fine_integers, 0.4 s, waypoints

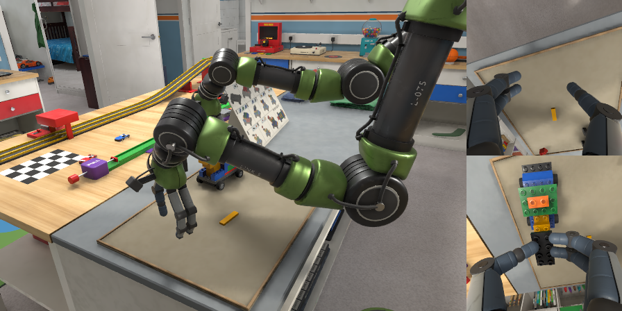R 639 164 154, -1 0 -100, -100 -8 1, 15, tips 0 -16 129, 12 15 130, -12 16 131. L 454 451 119, 0 0 -100, 99 -17 0, 73, tips 0 45 145, 12 -44 147, -12 -44 147. Base. Camera -46 802 533, 62 -67 -41, -74 -67 -3
63851,16404,15410,23054,-21214,-61,1455,0,-1637,12949,1151,1506,13046,-1151,1550,13072,45446,45064,11901,-23998,-20227,25,7264,0,4549,14524,1152,-4416,14657,-1151,-4433,14661,0,0,0

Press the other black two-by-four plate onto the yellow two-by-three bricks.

63956,16388,14102,23016,-21362,35,7,0,-1296,12785,1152,1256,12898,-1151,1307,12945,45397,45039,11933,-24000,-20229,23,7231,0,4530,14526,1151,-4328,14577,-1152,-4344,14581,-1,-14,-1
